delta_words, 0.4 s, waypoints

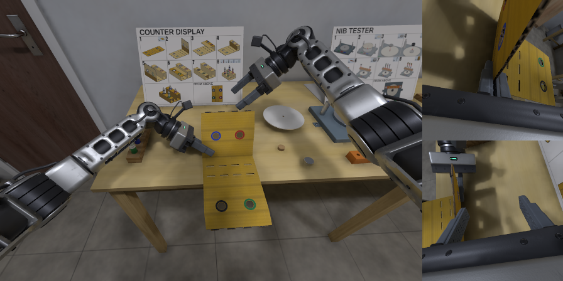R 84 283 479, -71 71 -4, -6 0 100, 85. L -4 404 360, 83 53 -17, 5 -38 -93, 2. Base. Head 0 45. Camera 1206, 0 70 71, 100 0 0

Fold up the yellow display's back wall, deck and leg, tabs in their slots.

R left 18 down 6 tipaway 0 L down 2 tipaway 0 close 2
